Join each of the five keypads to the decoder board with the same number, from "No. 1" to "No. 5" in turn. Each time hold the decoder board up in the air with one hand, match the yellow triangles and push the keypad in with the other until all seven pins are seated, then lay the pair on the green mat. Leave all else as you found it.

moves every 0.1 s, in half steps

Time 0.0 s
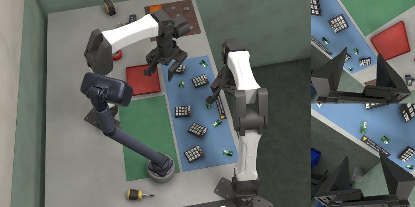C556 R544803450499600500416499554075 L484794479501600500417501556075

R500500500500500500461 L500500500500500500460
R498500504506486504500 L518504505501514488460
R493502510515466509500 L545512513502534470460
R491502513523440515500 L571522520507556453472
R489502511531420516500 L591530523510576439500
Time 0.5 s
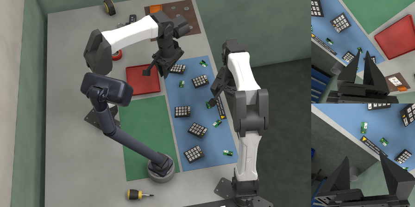C556 R543804449496600504410495543073 L487796479510600499424508565015

R488504507537406516500 L603536522516590431500
R488504503541394516500 L607538520522598427500
R486506503545388513500 L609534518530604424500
R486508505549386509500 L609528518538606424500
R485508509554384507500 L611518515543606421500
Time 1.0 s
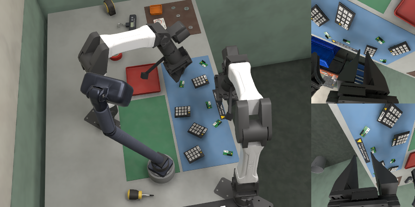C556 R542805447483597516401484493036 L499804480539592495466519592015

R485508515558386503500 L609508514549604421500
R483512523560394500500 L607498510555600421500
R484520527560408498500 L605488506561598418500
R485536519548428499500 L598476502565594418500
R488556507532450500500 L594466496569592418500
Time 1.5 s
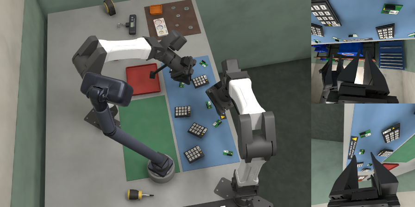C556 R540810445469590529423494436036 L513808480569571486528492596015

R492562500518468501500 L588454491573588418500
R494554498510480501500 L579444481577586415500
R494534504506488502500 L569436474579582415500
R496518508 L558428467581578413500
L548420459585574413500
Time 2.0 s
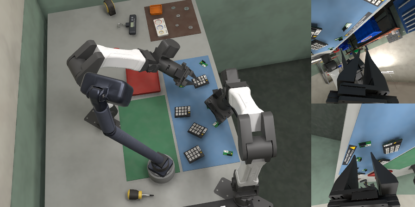C556 R539818443466590529430496429036 L521805476584547473552444564015

L535414452587570411500
L521414447585564413500
R496502504 L507420442579558417500
L497432444568548428500
L489446449555540443500
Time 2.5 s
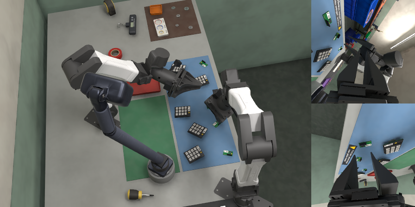C556 R539819443466589529430497428036 L522797467587526459536408518015

L490458459541530455500
L490468471530520468500
L495476480521514477500
L497482488
hold
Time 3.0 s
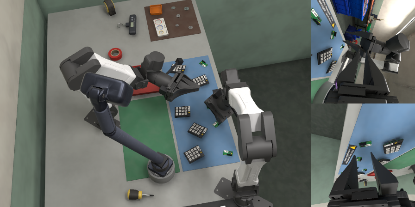C556 R539819443466589529430497428036 L520794463587520454523403501015

L500488494
hold
hold
R499516512504502500500
R501530516506504498500
R503542512504506498500
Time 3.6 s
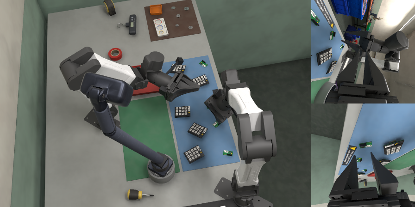C556 R539820443466589529430497428036 L520794462587519454522402500015

R502546506502506496500
R502538502500504498500
R502528500
R502516502500502498500
hold
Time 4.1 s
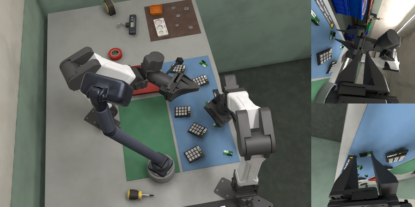C556 R539827442467590528429497429036 L520794462587519454522402500015

hold
hold
R502502504502502500464
hold
hold
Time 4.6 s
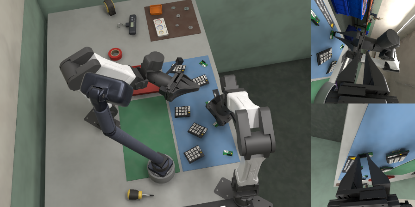C556 R539827443467590528429497429018 L520794462587519454522402500015

hold
R498498500500502500500
R489482483492496506500
R478462465487492515500 L502494494
R464426464492486529500 L509498487500504498500
R454400465500480540500 L516506473500508500500
R456392471509480544500 L525522448496514504500
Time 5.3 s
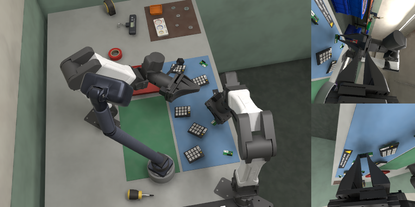C556 R537819441460587527432491427017 L521794461586519452522402500015

R464398474512484541500 L530536426494520508500
R473424478510488533500 L527546416495524512500
R481448481507492524500 L521546419495522512500
R485468485505494516500 L514534437496518508500
R489482489503494510500 L509524457498512506500
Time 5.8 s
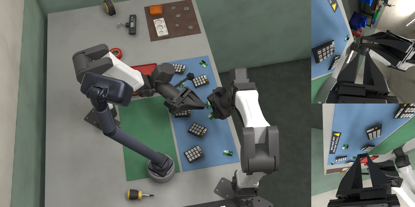C556 R533806439444577531438486423017 L524803446575524439530405500015

L507510478
L507502490
R496496496
hold
L504496502
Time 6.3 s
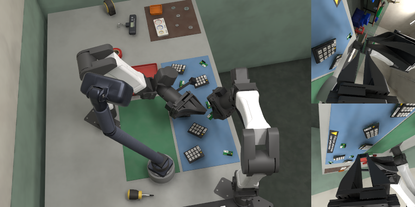C556 R533805438442575531439485422017 L525805442573525436532405499015

hold
L506496502
L514494495500496496500
L523492491500494494500
L527494484
L525494484500494494500
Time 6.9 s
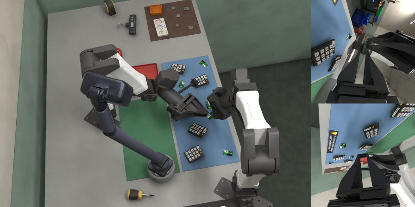C556 R532805438442575531439485422017 L527806440573525436531405499015

L519494489500496496500
hold
L510492499
hold
L506496502
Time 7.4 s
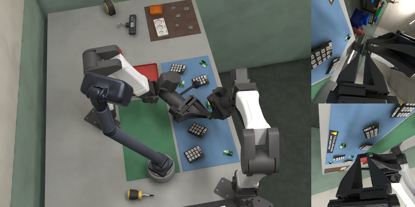C556 R532805438442575531439485422017 L528806438574524437531405499015

hold
L504496504500498498485
hold
hold
hold
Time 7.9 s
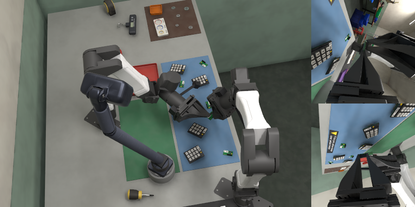C556 R532805438442575531439485422017 L528806438574524437531405499001

hold
L504496502
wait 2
R498496498500498502540
R498496498500498502540
R498496498500498502540
R496496498500498502526
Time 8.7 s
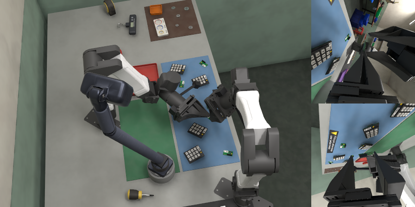C556 R533805438442575531439485422057 L528806438574524437531405499001

hold
hold
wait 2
R504494494500500500500 L507496516502492500500
R515486483498502496500 L512498539504480502500
R519472481507504488500 L518498573506464502500
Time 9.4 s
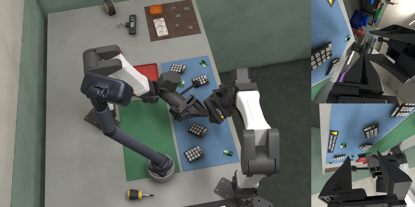C556 R533804438442575531439485422066 L529805439575524438530405499001

R511458487523508481500 L522496609510450501500
R486482495529502474500 L523490645512436501500
R450536499521494475500 L518478675514424499500
R434584504505490478500 L508472698516412497500
R438606508495490480500 L491468717516400497500
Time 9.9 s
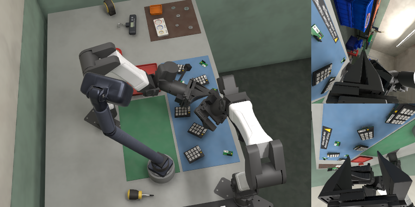C556 R526807433449579533444498417066 L533802466593526474528404503001

R457594511493496484500 L483472713518396495500
R475566512495500488500 L483476689518398495500
R487540513500502492500 L492490643518414495500
R493520512 L505508588514434499500
R499512510502502498500 L511514547510452499500
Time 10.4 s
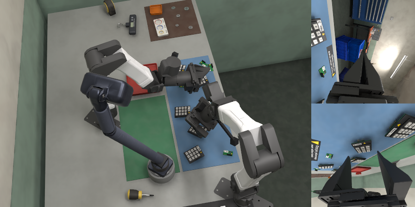C556 R521818433453584527446497416066 L532801491594527520526404507001

R500506508 L509512523508468500500
L505504514
L503498512
hold
hold
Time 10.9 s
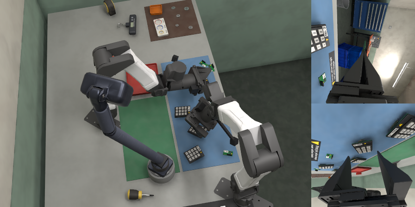C556 R521819433453584528446498416066 L533805493591528532527404507001

L502490504500496496500
hold
L502492502
R496506506502502502500
R493516514506502504500
